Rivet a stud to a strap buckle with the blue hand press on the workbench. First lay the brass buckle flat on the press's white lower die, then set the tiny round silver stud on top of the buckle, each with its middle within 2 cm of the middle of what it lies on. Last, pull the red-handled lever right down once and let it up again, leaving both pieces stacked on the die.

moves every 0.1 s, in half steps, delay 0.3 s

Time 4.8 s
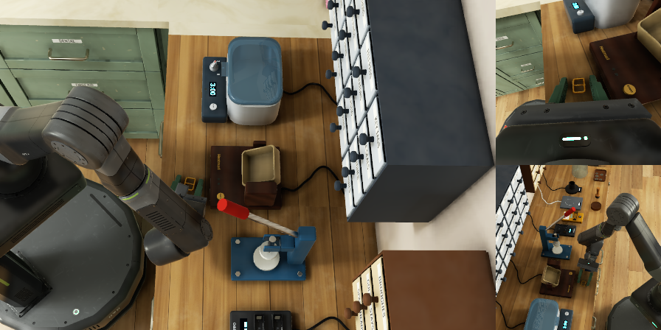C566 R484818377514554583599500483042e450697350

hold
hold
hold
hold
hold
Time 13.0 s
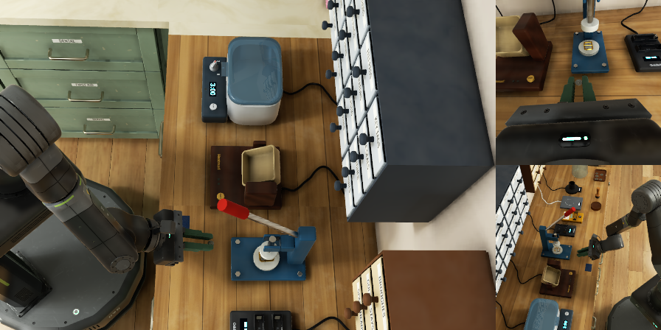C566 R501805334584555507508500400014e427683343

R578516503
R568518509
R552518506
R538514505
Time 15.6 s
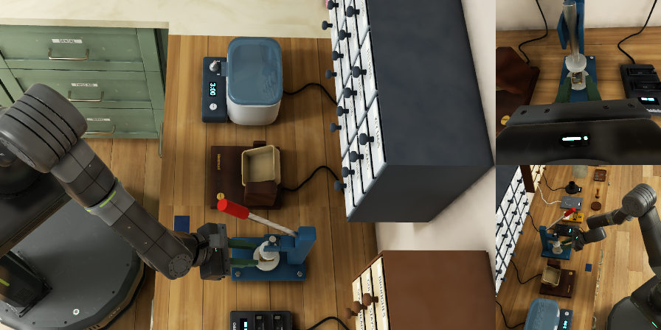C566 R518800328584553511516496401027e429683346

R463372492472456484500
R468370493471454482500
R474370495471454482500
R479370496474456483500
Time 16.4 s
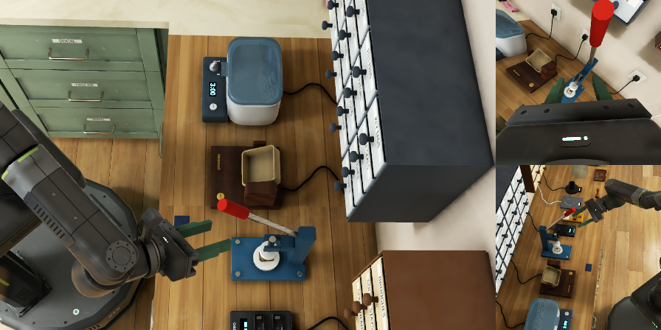C566 R502745325578544544562453437053e402668359

R549506536
R530510524502500499462
R512506512
hold
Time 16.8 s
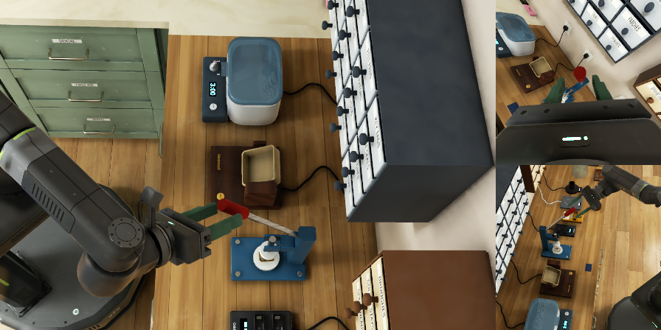C566 R509732330574544551567444452053e405668361

hold
hold
hold
hold
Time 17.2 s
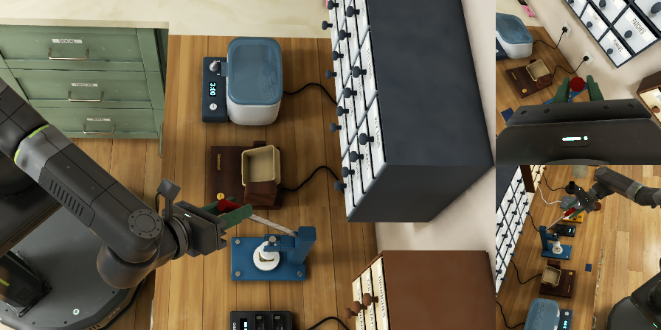C566 R512734332574544551567444451021e406669361

hold
R489506502499500494500
R479516501500500484500
R466532501500500472500
R456546500501500462500
R454558501501500458504
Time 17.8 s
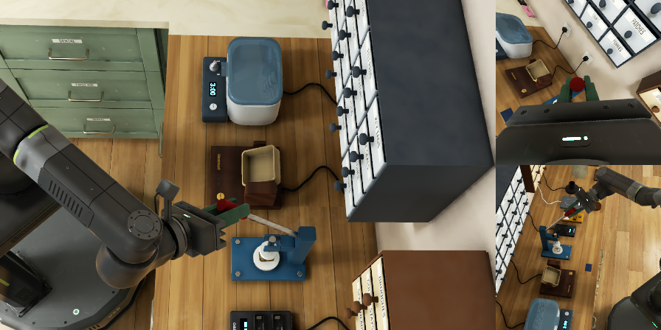C566 R511735332576541551564441451022e405668361

R456564500501500455500
R463568501501500455500
R469570502500500453500
R476574503500498453500
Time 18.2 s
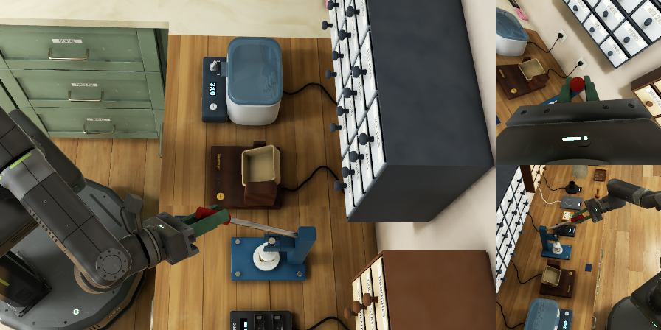C566 R502746332584517551544425451022e407671351

R482574501501498455500
R489562502501500462500
R494548501500502472500
R498532501500500481500
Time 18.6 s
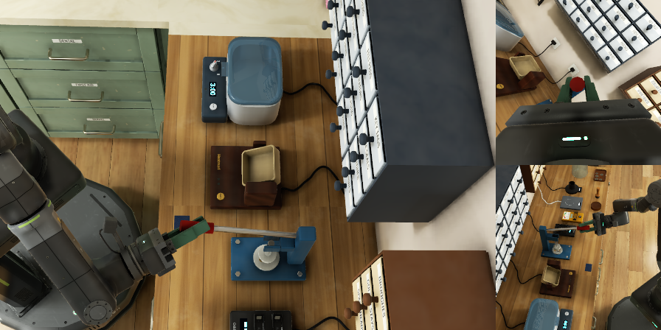C566 R495761332585486551516415450022e420687329

R499518503500500488500
R499512503499500494500
R499510503
hold
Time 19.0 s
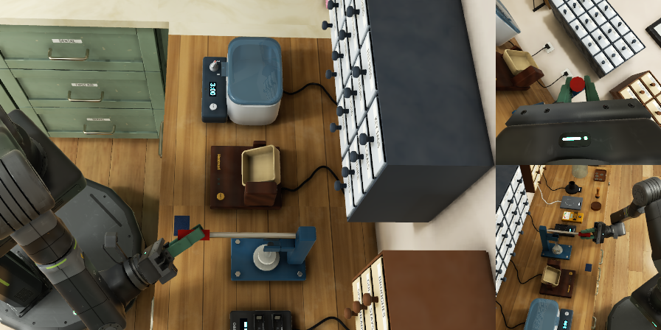C566 R494770332581470551500414450022e427697321

hold
R499498503500500504500
R501486502500500512500
R504464502500502523500
R508444502499502533500
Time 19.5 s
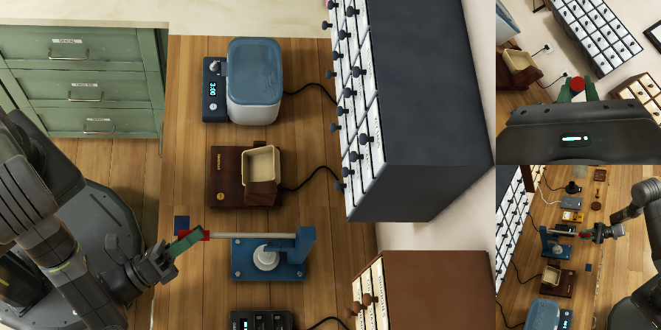C566 R494770332580469551499413450022e427697321

R514434504497500539500
R519432505498500540500
R525432504498500543500
R531434505498500543500
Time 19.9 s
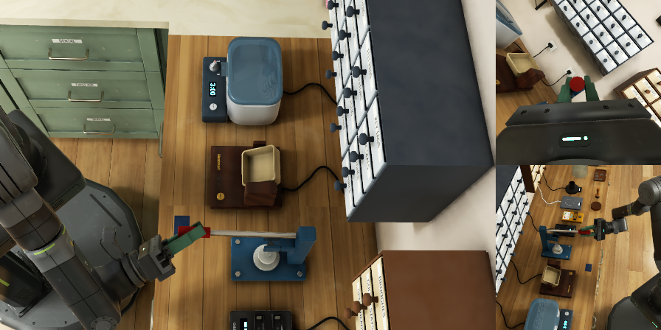C566 R495761332585487551517415450022e416682335

R535438505499500542500
R538442505498500540500
R542448505498498540500
R542454505498500536500
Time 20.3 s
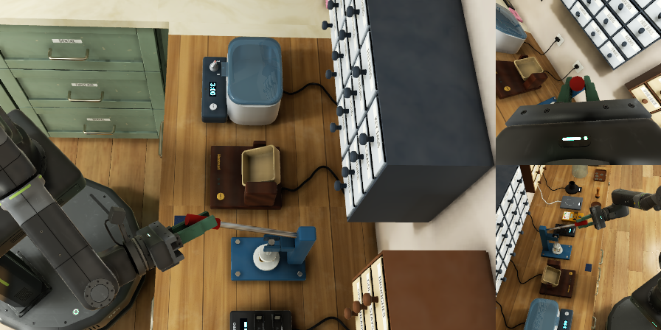C566 R501746332585515551544425451022e405670354

R533468504499500526500
R521480504500500516518
R509490504
R502498503500500500500
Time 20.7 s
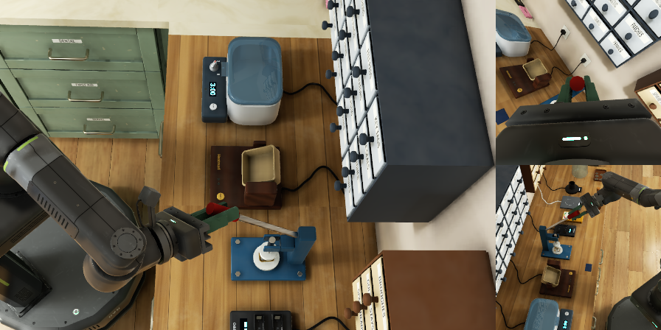C566 R510736332576540551564440451022e405668361

hold
hold
hold
hold
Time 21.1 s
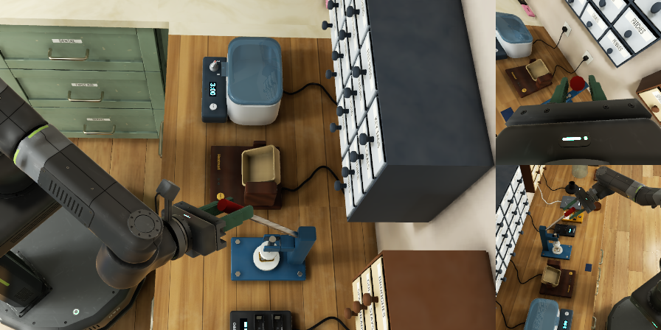C566 R512734332574544551567444451040e405669361

hold
R498500504
R499500505
hold
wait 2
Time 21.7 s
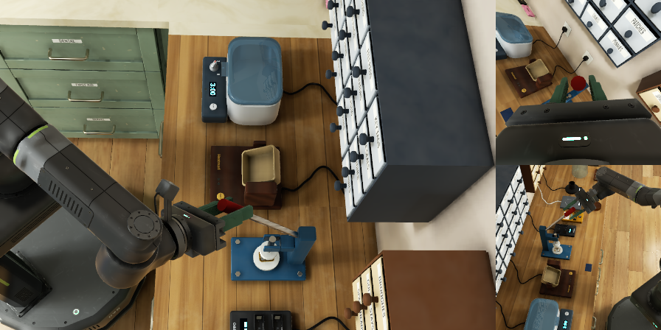C566 R512734332574543551566444451040e405668361

R491494496500500500516
R481490488
R464480479
R452472470
R445468465
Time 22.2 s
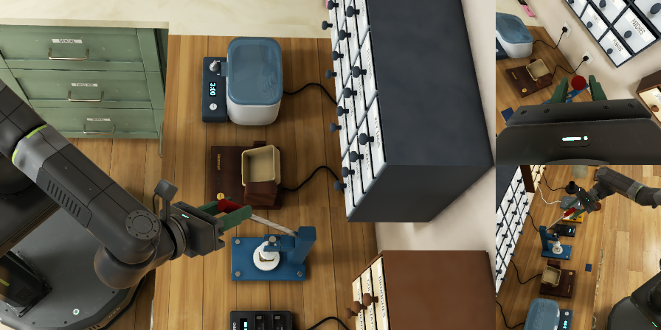C566 R510733331574543551566444451040e404668361

R447470466
R462476476
R478486487
R491494496
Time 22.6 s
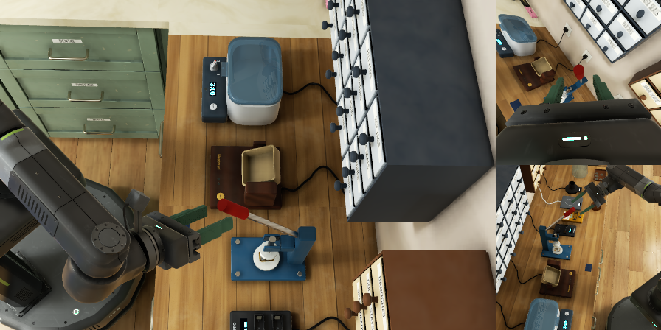C566 R499727324574543551566443451056e399667362

R496496500
hold
hold
hold
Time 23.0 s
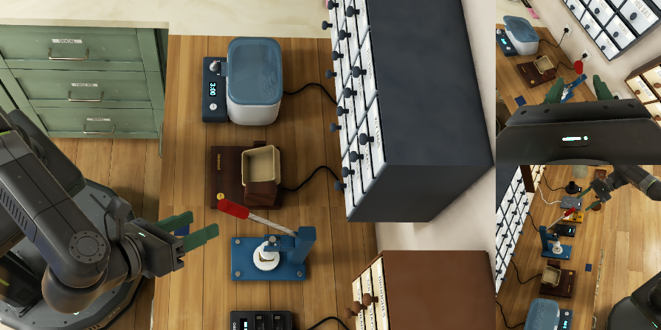C566 R496725321574543551566444451056e398667362

hold
hold
R499500503
hold
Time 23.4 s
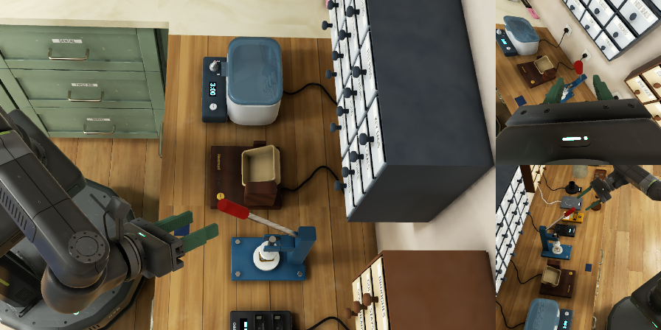C566 R496725321574543551566444451056e398667362

hold
hold
hold
hold
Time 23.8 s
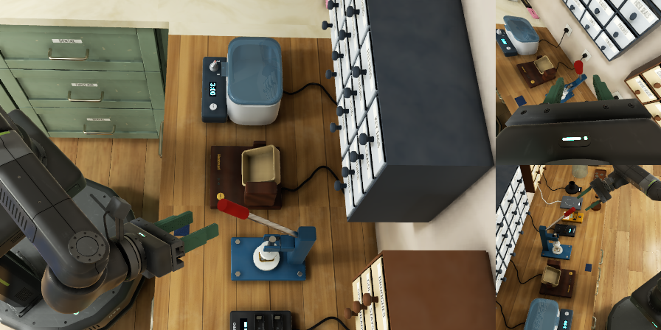C566 R496725321574543551566444451056e398667362

done
